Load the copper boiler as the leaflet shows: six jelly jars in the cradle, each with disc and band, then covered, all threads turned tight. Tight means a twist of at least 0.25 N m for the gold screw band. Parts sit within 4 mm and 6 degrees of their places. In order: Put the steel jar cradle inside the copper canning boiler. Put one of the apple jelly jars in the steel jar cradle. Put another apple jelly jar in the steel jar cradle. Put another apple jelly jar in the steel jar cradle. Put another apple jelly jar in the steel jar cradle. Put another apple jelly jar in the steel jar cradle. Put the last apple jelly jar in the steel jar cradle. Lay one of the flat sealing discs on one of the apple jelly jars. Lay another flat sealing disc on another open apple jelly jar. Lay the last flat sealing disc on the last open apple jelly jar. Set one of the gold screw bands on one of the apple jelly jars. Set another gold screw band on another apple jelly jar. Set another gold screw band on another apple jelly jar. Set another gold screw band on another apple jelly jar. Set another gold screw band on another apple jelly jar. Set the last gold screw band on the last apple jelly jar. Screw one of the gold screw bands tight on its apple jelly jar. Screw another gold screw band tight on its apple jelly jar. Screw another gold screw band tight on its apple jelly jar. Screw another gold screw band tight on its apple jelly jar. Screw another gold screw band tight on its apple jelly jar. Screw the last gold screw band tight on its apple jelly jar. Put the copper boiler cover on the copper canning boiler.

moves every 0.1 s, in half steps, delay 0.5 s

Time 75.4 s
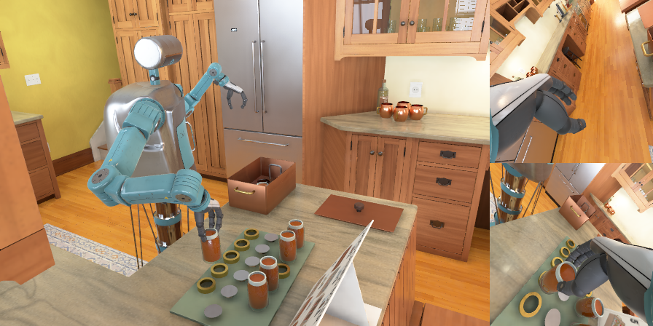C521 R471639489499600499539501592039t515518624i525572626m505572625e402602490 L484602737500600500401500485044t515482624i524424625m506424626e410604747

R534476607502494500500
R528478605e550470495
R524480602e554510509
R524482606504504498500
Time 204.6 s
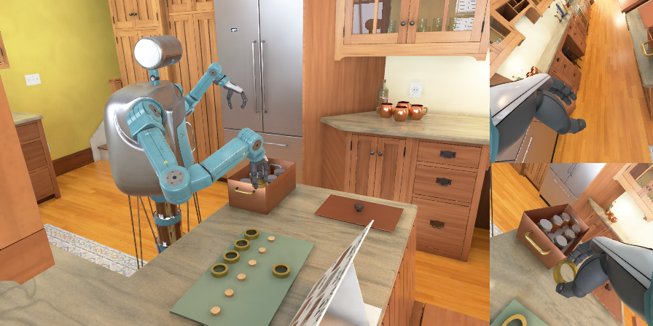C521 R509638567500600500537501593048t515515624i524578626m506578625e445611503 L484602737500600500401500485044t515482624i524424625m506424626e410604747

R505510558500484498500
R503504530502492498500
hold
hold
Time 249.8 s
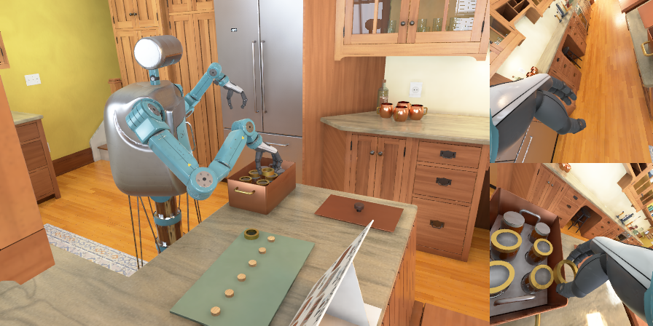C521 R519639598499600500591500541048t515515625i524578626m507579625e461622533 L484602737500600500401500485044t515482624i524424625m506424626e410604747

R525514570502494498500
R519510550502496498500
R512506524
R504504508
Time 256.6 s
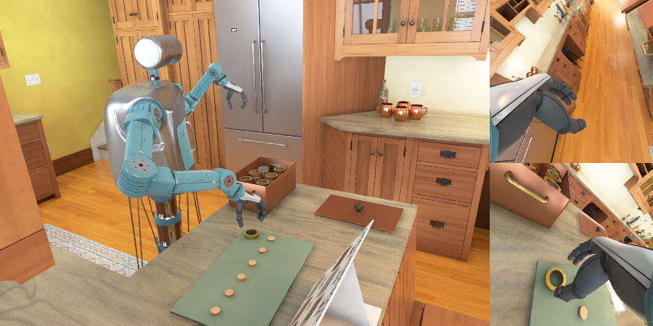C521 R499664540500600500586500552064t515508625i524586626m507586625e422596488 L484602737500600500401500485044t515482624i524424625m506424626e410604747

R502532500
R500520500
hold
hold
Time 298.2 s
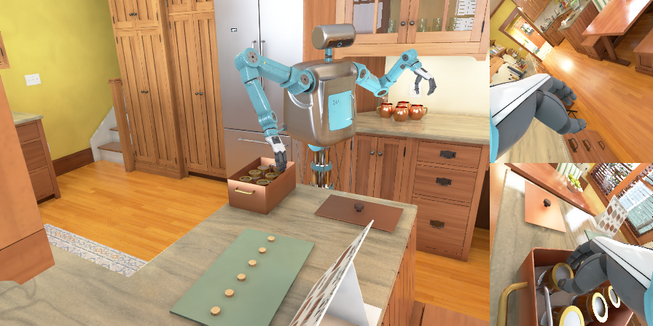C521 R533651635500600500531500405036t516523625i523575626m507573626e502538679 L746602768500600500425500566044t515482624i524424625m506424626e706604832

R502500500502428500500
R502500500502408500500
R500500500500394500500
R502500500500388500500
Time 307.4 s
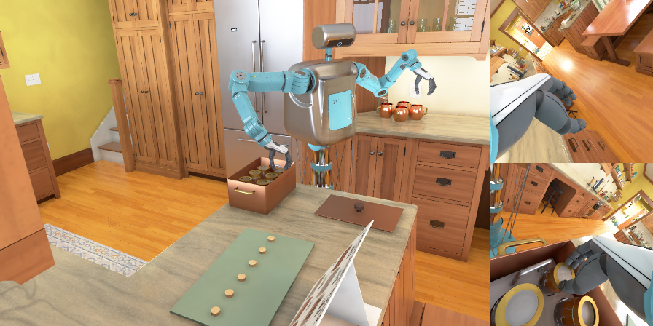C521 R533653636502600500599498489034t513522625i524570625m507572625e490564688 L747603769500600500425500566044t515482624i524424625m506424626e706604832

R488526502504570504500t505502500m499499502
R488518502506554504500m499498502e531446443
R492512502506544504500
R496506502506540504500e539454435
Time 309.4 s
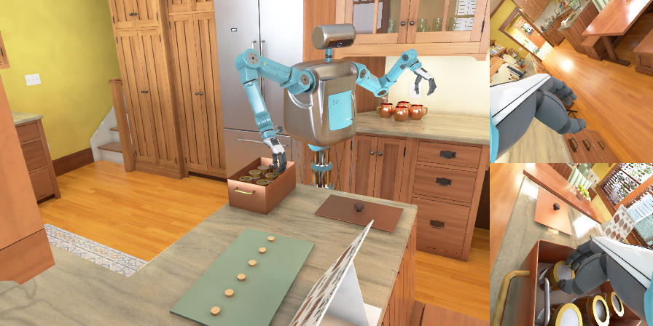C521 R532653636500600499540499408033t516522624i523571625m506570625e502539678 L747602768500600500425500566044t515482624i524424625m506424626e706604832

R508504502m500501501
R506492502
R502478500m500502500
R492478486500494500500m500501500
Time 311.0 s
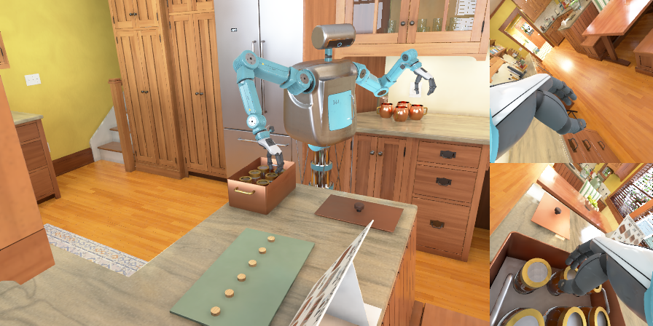C521 R525649623500600500557500418034t515523624i524571625m507571626e501540678 L746602768500600500425500566044t515482624i524424625m506424626e706604832

R498500490498426500500
R500502498500398500500
R500502502502390500500
R500502504502390500500
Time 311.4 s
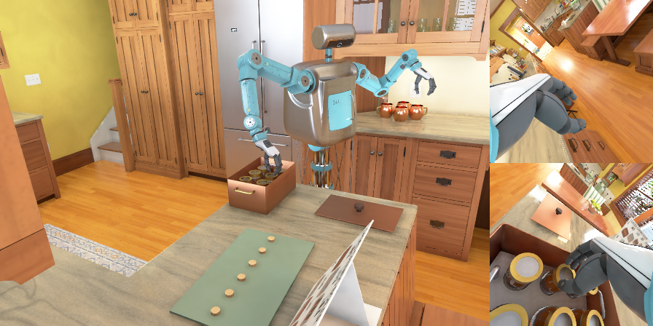C521 R523649620500600500561500421034t515523624i524571625m507571626e505539672 L746602768500600500425500566044t515482624i524424625m506424626e706604832

R498500504502390500500
R498500502502388500500
R500502500500388502500
R500502500500390502500e514546474
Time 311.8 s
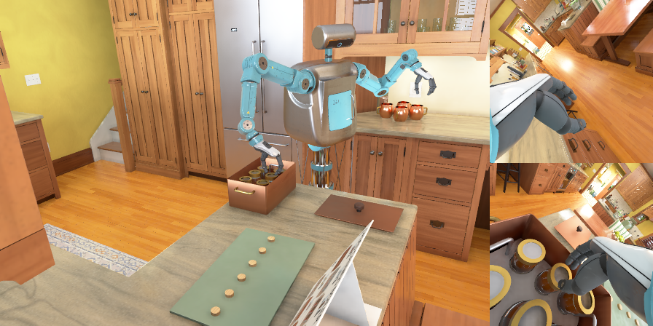C521 R523649618500600499594500466034t515523624i524571625m507571626e511542663 L746602768500600500425500566044t515482624i524424625m506424626e706604832

R500500500500390500500
R500510500500418500500
R502524498500460500500
R502526500500512500500
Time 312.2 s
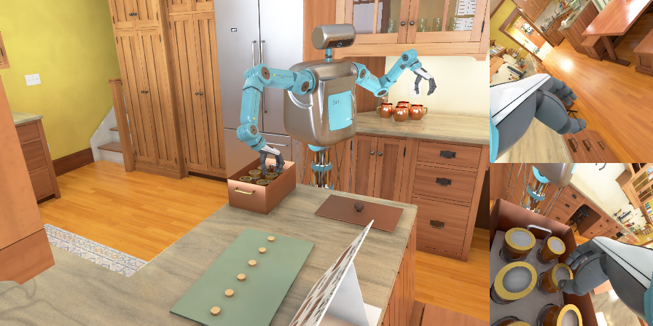C521 R522649618501600500590500545034t515523624i524571625m507571626e513554655 L746602768500600500425500566044t515482624i524424625m506424626e706604832

R500520500498556500500
R500520500500582500500
R500520500500598498500t499500501
R500520500500610498500i500501501m499501501
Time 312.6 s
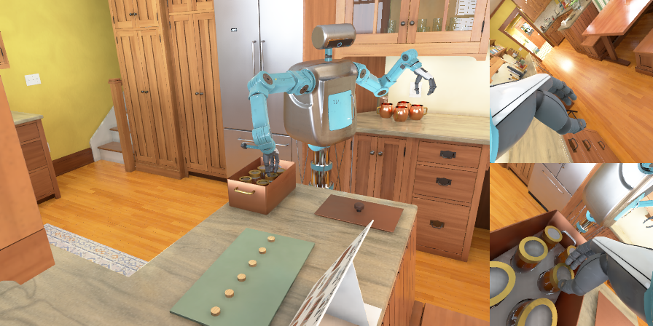C521 R522651618500600500543500590034t515522624i524571625m507571625e515562651 L747602768500600500425500566044t515482624i524424625m506424626e706604832

R500520500502616500500
R498520498502618498500i499501501
R498520498500618498500t499500500
R496520498500616498500
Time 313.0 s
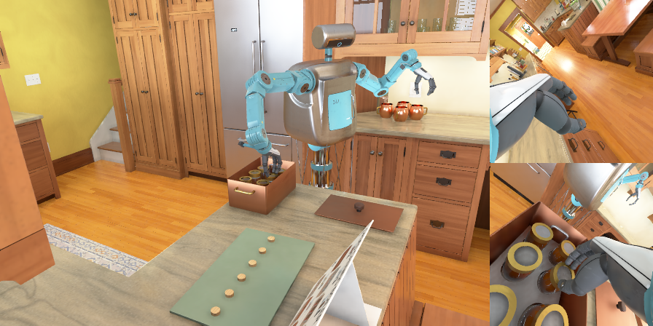C521 R523651618500600500575500567034t516522624i524571625m507571625e513562653 L747602769500600500425500566044t515482624i524424625m506424626e706604832

R494520498502612498500i500502501
R494518498502606498500t500501500m500502500
R494518502502578498500i500503500
R494518504502544498500
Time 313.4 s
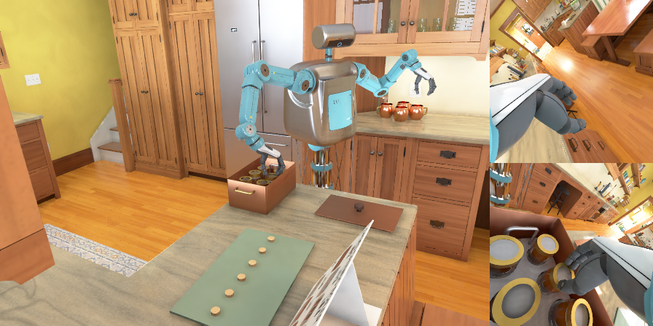C521 R523651618500600499600500492034t515522625i524570625m506571625e512550657 L747603769500600500425500566044t515482624i524424625m506424626e706604832

R494518504502524500500i500504500m501499500
R494518502502518500500
R496518502502518498500t501501500e482518516
R494516502502518498500t502501500i500499500
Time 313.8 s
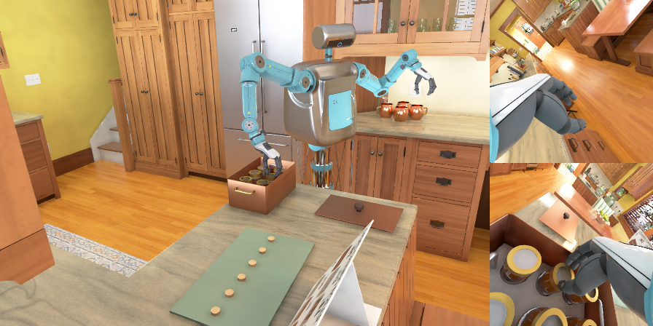C521 R523651618500600499564499423034t514522624i524570626m506572625e506542669 L747603769500600500425500566044t515482624i524424625m506424626e706604832

R492516500500518500500i500498500
R494516502502516498500t502503500
R496514506504514496500t501506499i500498499m499498499e455554557
R496514508504516498500t501507499i500498499e447574575
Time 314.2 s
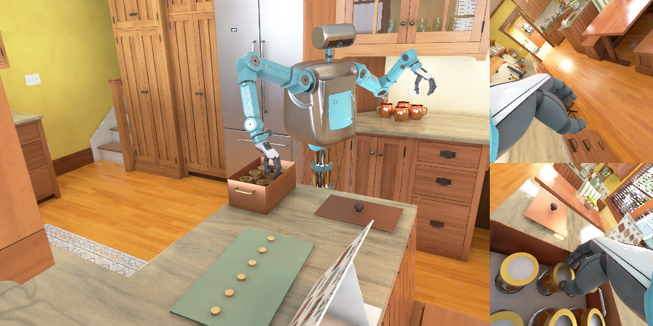C521 R523651618499600499555499416036t513522624i524573626m507572625e503542672 L747603769500600500425500566044t515482624i524424625m506424626e706604832

R500516506502516496500e451590577
R500516506502516498500m500498500
R500516504502516498500
R500516504502516498500t503506500
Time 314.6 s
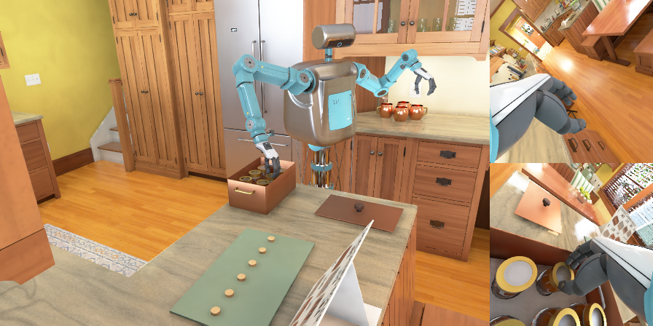C521 R522651617499600499545499411035t514521624i524572626m507572625e498546678 L747602769500600500425500566044t515482624i524424625m506424626e706604832

R500516504502518498500
R500516504502518498500e496526510
R500516506504538498500t503507499i499497500e494536518
R500516506504564498500e494562522
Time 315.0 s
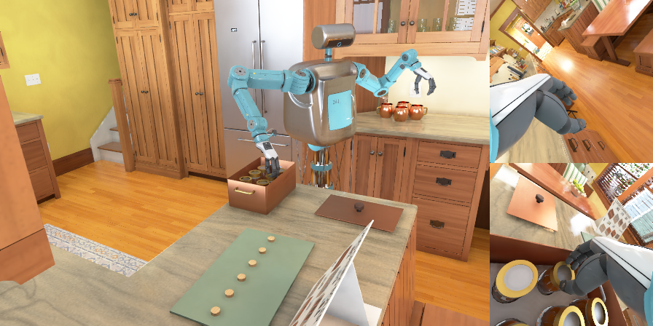C521 R522652618499600499535499406034t512523624i524572625m506570624e489561693 L747602769500600500425500566044t515482624i524424625m506424626e706604832

R500516504502586498500t503505499i499498500
R500516504502602498500t503504499m500500501
R500516504502612498500
R500516504502616498500e526544420
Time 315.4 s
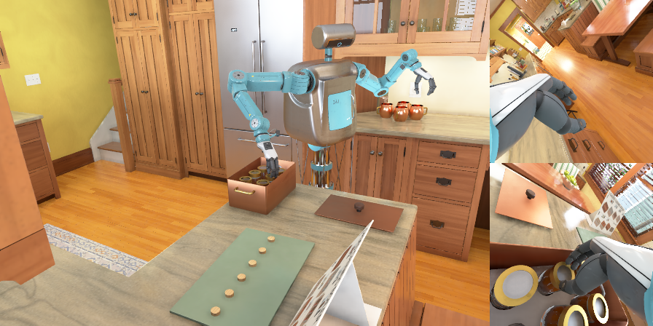C521 R522652618499600499525499403034t513523624i524572625m506570624e489565695 L746602769500600500425500566044t515482624i524424625m506424626e706604832

R500514504502616498500t502506500m500500501e538516395
R500514504502616498500t503507499i500497499e546476379
R500512502502616498500t503508499i500497500m500499501e554454379
R500512504504616500500t503507499i500498500m500500501
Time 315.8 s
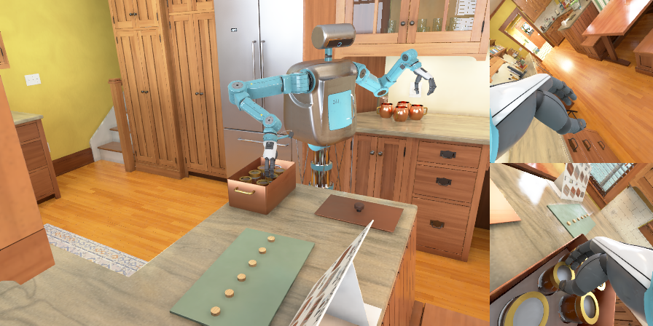C521 R522652618499600499463499407034t513522624i524572625m506570624e488577697 L747602769500600500425500566044t515482624i524424625m506424626e706604832

R502510502502606500500
R502498502502566500500t503506499i500499500m500501501
R500488502502516498500t503504500
R500488504502456498500i500499500
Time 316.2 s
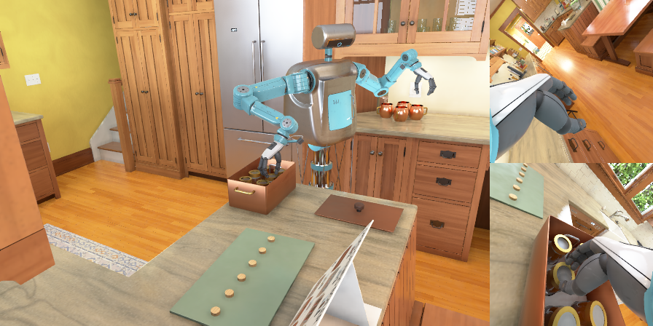C521 R522652618500600499407500464034t512522624i524571625m506569624e495580677 L746602769500600500425500566044t515482624i524424625m506424626e706604832

R500494506500412500500t501497500m500501500
R500500504500392500500t500497500e450506579
R500502502500388500500
R500502500500388498500
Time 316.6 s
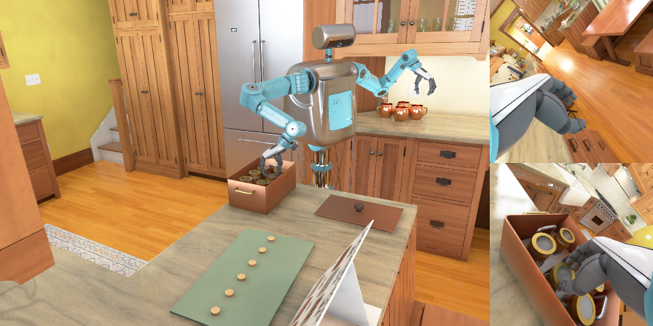C521 R522652618500600500402500521032t514524624i524572625m506570625e504575662 L746602768500600500425500566044t515482624i524424625m506424626e706604832

R500500502500386498500
R500500502498386498500
R500500502498390498500
R500500502500404498500e493452538
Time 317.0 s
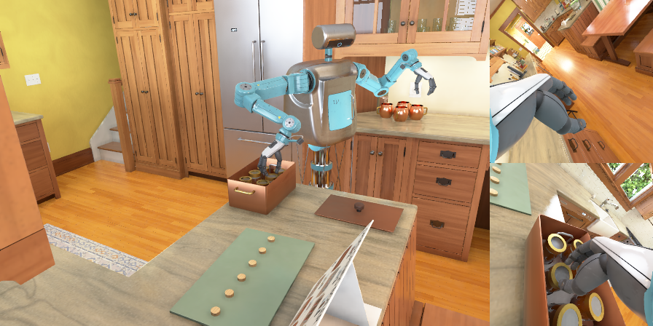C521 R522650618500600500408500460033t515523624i524571625m506571625e497576672 L746602768500600500425500566044t515482624i524424625m506424626e706604832

R500500502500416498500
R500500500500426498500
R498500498500444498500
R500500498498462498500
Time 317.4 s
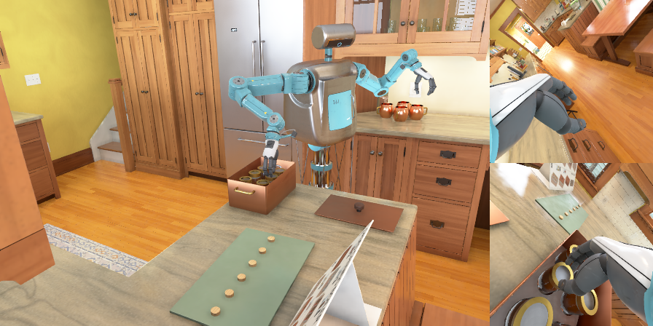C521 R522650618500600500467500406033t515523624i524571625m506571625e489571691 L746602768500600500425500566044t515482624i524424625m506424626e706604832

R500500498498468498500
R498500498500470500500
R500502500500470500500e547454437
R502502500500468500500e535476455
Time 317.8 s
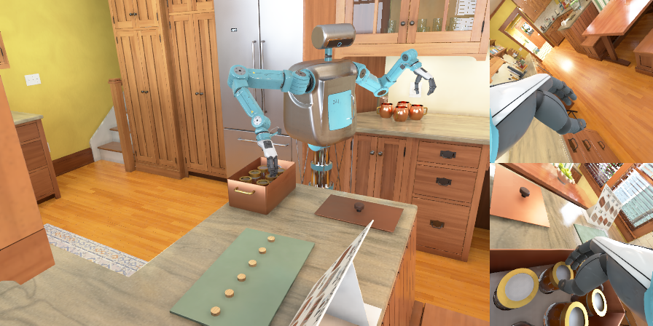C521 R522650619499600501525501403033t515523624i524571625m506571625e490559693 L746602768500600500425500566044t515482624i524424625m506424626e706604832

R500502502500458500500
R498500500500434500500
R500502500502410500500
R502502502502396500500
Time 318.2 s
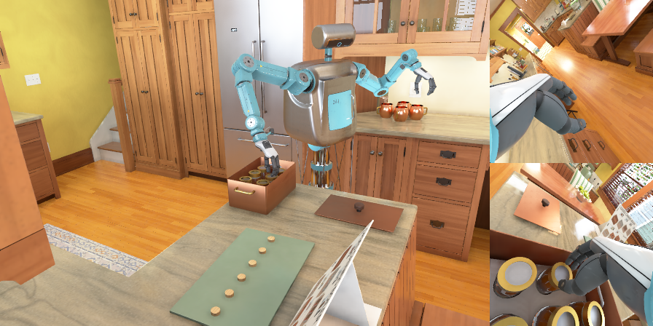C521 R522650618499600499547500412033t515523624i524571625m506571625e498545680 L746602768500600500425500566044t515482624i524424625m506424626e706604832

R500502504502390500500
R500500502502388500500
R500500502502388500500
R500500500500388500500
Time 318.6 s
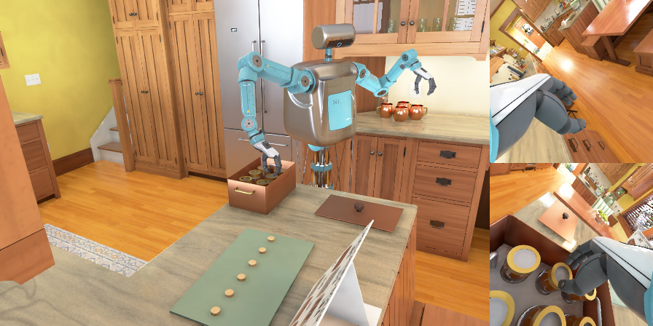C521 R522650618500600499583500445033t515523624i524571625m506571625e507543666 L746602768500600500425500566044t515482624i524424625m506424626e706604832

R500502502500388500500
R500502502500388500500
R500504500500394500500
R498514498500434502500
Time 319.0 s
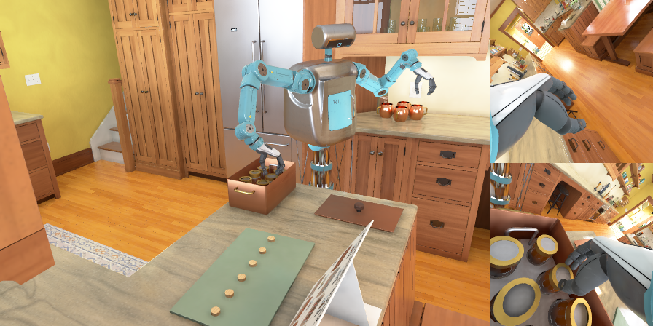C521 R523650618500600500599500512033t515523624i524571625m506571625e510550659 L746602768500600500425500566044t515482624i524424625m506424626e706604832

R498526498498476502500
R502522500
Rt500498501m500500501
hold
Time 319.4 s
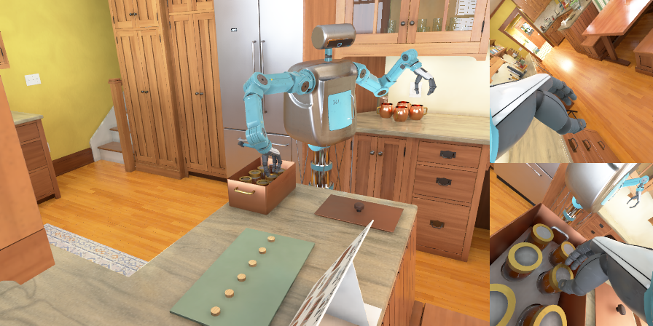C521 R523651619501600500552499586033t515523624i524571625m506571625e510567655 L746602768500600500425500566044t515482624i524424625m506424626e706604832

hold
Rt499498501m500501501
R502520502502520498500m500501502
R502522502502556498500t498497501i499499500e504464496 Le500502500
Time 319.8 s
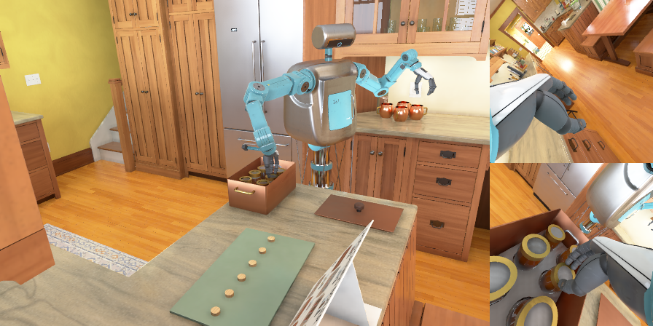C521 R522652618499600499542501591033t516523624i524571625m506571624e509574656 L747603769500600500425500566044t515482624i524424625m506424626e706604832

R502522504502584498500e506444498
R502520502500600498500m500502502e502442502
R500520500500606498500m500503502
R498520500500608498500t498498501
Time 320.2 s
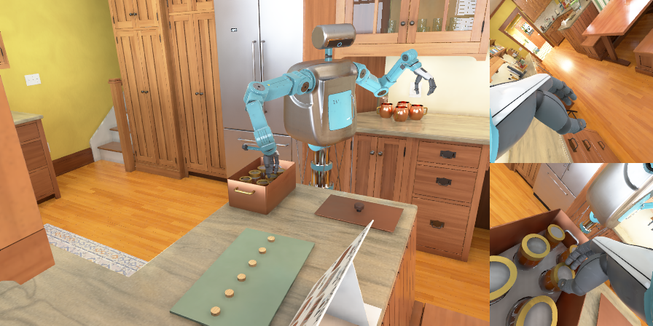C521 R522652618499600499543501590033t516524624i524572625m506571624e509574656 L747603769500600500425500566044t515482624i524424625m506424626e706604832

R496520498502608498500i501500500m500504502
R496520498502608498500
R496520498502606498500m499504502
R496520500500606498500m499505502
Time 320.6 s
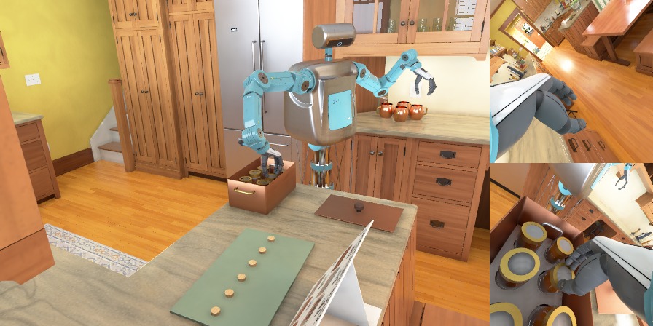C521 R523652618499600499586501550033t516522624i523571625m507569625e511561655 L747603769500600500425500566044t515482624i524424625m506424626e706604832

R494520500502596498500t500499500m499505501
R494520504504568498500m499505501
R494520504502540498500m499505501
R494520504502528500500t502499501
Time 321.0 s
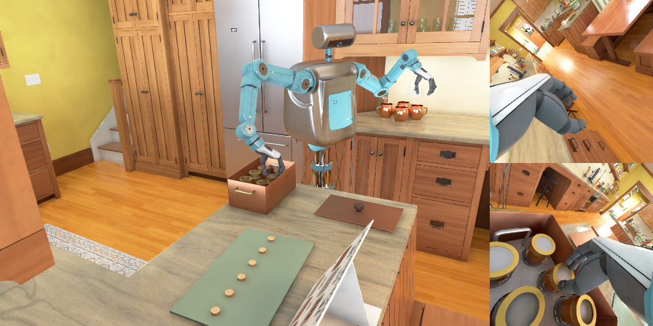C521 R523652618499600499597500478034t514522625i524571625m507570625e510549659 L747603769500600500425500566044t515482624i524424625m506424626e706604831

R494520504502526500500
R494518502502528498500t503499501m500504501
R494518502500528498500
R494518504500526498500
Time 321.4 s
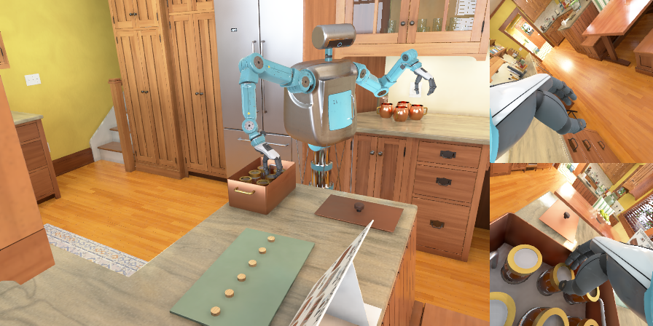C521 R523652618500600499570500429034t513522624i524571625m506571626e506543667 L747603769500600500425500566044t515482624i524424625m506424626e706604831

R496518506502526498500t503499500
R496518506502526498500m501499500
R498518506502524498500m501497499e444584579
R498518506502524498500e459580565
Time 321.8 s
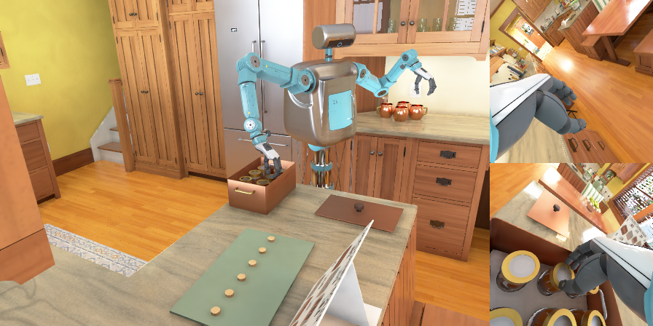C521 R523652618500600499557500418035t514522625i524571625m506572626e503543671 L747603769500600500425500566044t515482624i524424625m506424626e706604831

R498518506502524498500m500497499e473566549
R498518506502526498500e481554540
R498518506500526498500t503500501e487548530
R498518506500526498500t503501501m500497499e492538520
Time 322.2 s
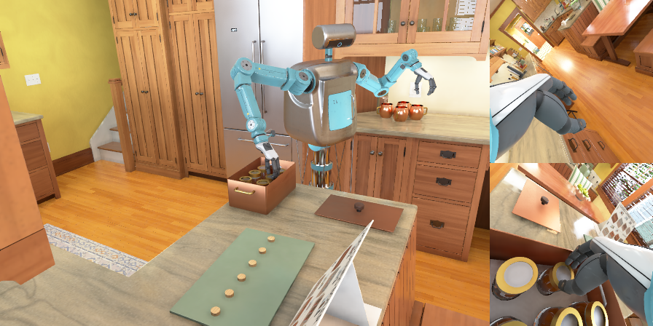C521 R523652618499600499542500409036t514522624i524571625m506574626e495550682 L747602769500600500425500566044t515482624i524424625m506424626e706604831

R498518506500526498500e494534516
R498518506500526500500t502502500m500497499e494534516
R496520506500544500500t502503500e494560522
R498520506500576498500e498578510
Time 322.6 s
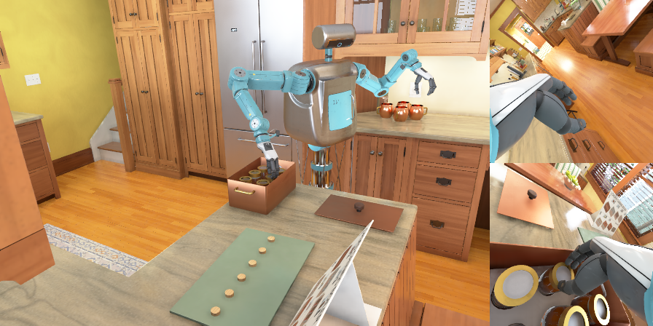C521 R523652618500600500526500403036t515521624i524571625m507573626e490561692 L747603769500600500425500566044t515482624i524424625m506424626e706604831

R498520506500600498500t501504500e506576484 Le500502500
R500518506500606500500i499501500e515560452
R502518504500606500500e525540424
R500518504500606502500t502505499m499496499e536516403
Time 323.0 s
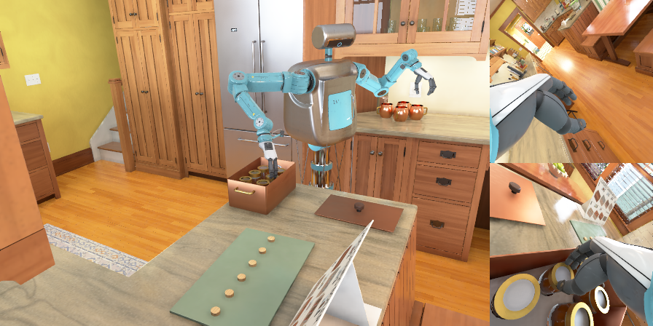C521 R523652618499600500508500400036t516520625i524571625m507572625e489566695 L747602769500600500425500566044t515482624i524424625m506424626e706604831

R498516506502608502500e544482389
R500516506502608502500e552468389
R502516506502606504500t502505499i501500500
R500514506502606504500t503506500
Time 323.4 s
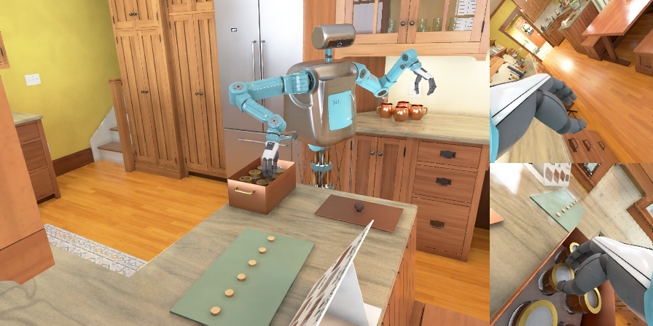C521 R522652618501600500444501417036t515520625i524571625m507572625e489578692 L746602769500600500425500566044t515482624i524424625m506424626e706604831

R500506504502580502500m501495500
R500494504504540502500t503506500
R500490504502486500500m501494499
R500492506502436500500t499499500
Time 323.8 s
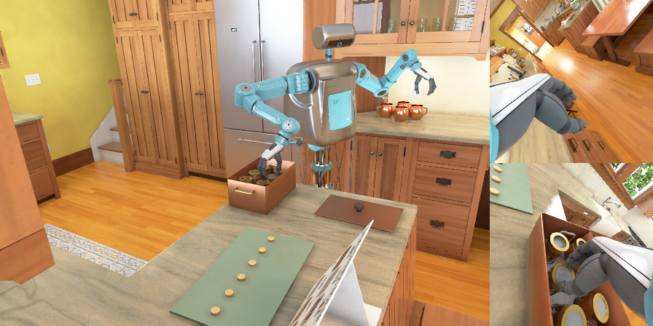C521 R522653618501600499402501479036t514521624i523572625m505573625e497577672 L747602769500600500425500566044t515482624i524424625m506424626e706604831

R500496506502406500500t498497500
R500500504500396500500m500503500
R500502502500396500500t499498500m500504501
R500502502500398500500
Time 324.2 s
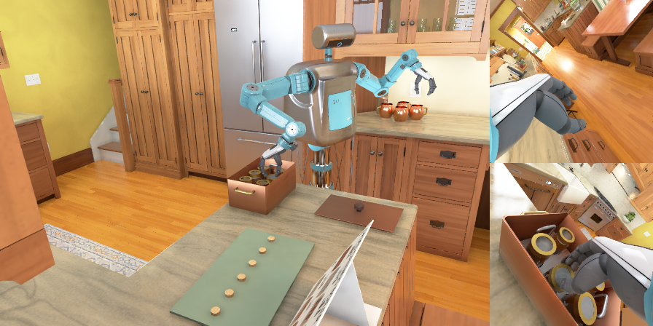C521 R522652617500600499402501517030t517526624i524572625m507569625e503575663 L746602768500600500425500566044t515482624i524424625m506424626e706604831

R500500502500398500500
R500500502500396498500
R500500502500396498500
R498500502498396498500
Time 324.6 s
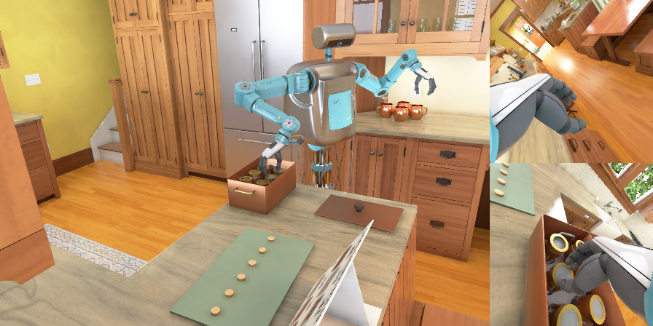C521 R522651618500600500410500457032t515523624i524572625m507569625e497575673 L746602768500600500425500566044t515482624i524424625m506424626e706604831

R498500502498412498500
R498500500500438498500
R500500498500454498500
R500502500500460498500
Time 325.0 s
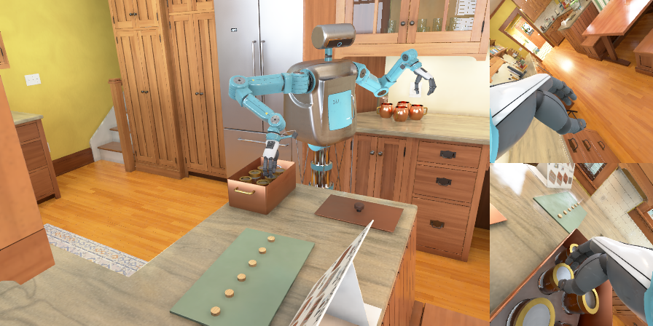C521 R523651618499600501464500407034t515523624i524572625m507571625e490570689 L746602768500600500425500566044t515482624i524424625m506424626e706604831

R498500500500460498500
R498500498500458500500
R500500498500456500500
R502502500500454498500e541474443
